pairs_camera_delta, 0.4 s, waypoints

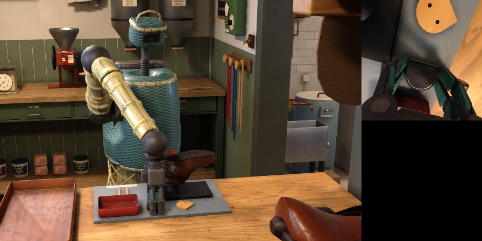R -88 299 1708, 0 97 26, 17 26 -95, 69. Camera 1629, 0 -96 -26

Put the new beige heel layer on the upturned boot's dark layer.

position x=+7 y=-29 z=-6 rotation rx=+0.0 ry=+2.2 rz=+0.6
